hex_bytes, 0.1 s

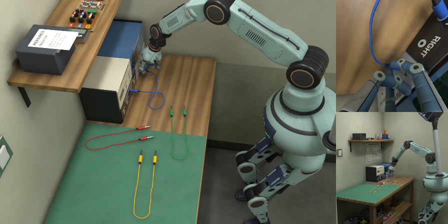R -138 1170 1293, -34 94 6, -92 -35 16, 18, tips 0 29 102, 11 -1 143, -11 -1 143. Base. Camera 1211, -2 75 66, 100 2 0

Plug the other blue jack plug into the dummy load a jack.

7FF811806800800800FA6800800800800800800800800800800800800
